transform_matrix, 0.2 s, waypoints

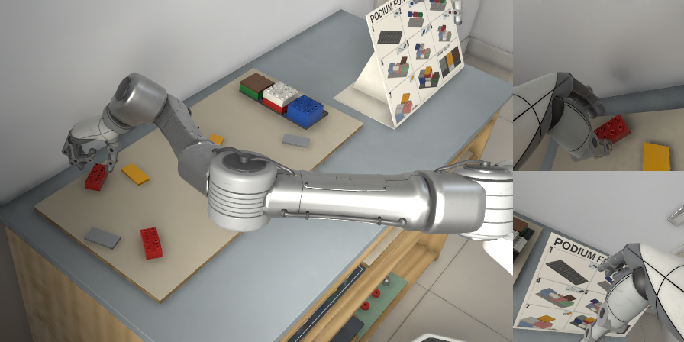R 610 -176 299, 0 0 -100, 100 0 0, 104, tips 9 -10 133, 25 112 135, 7 113 135, -11 113 131. L 711 652 60, 0 0 -100, -67 -75 0, 42, tips 14 -21 134, 25 -80 136, 7 -80 135, -11 -44 71. Base. Camera -295 985 979, 60 -45 -66, -54 -84 9
right matrix: 0.000 1.000 -0.002 0.610 1.000 0.000 -0.002 -0.176 -0.002 -0.002 -1.000 0.299; gripper: 0.104; thumb: 0.009 -0.010 0.133; index: 0.025 0.112 0.135; middle: 0.007 0.113 0.135; ring: -0.011 0.113 0.131
left matrix: 0.745 -0.667 0.000 0.711 -0.667 -0.745 -0.003 0.652 0.002 0.002 -1.000 0.060; gripper: 0.042; thumb: 0.014 -0.021 0.134; index: 0.025 -0.080 0.136; middle: 0.007 -0.080 0.135; ring: -0.011 -0.044 0.071
base: 0.000 0.000 0.000

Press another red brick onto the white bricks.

right matrix: 0.000 1.000 -0.002 0.610 1.000 0.000 -0.001 -0.176 -0.001 -0.002 -1.000 0.299
left matrix: 0.745 -0.667 0.000 0.712 -0.667 -0.745 -0.004 0.652 0.002 0.003 -1.000 0.060; gripper: 0.043; middle: 0.007 -0.081 0.135; ring: -0.011 -0.044 0.072
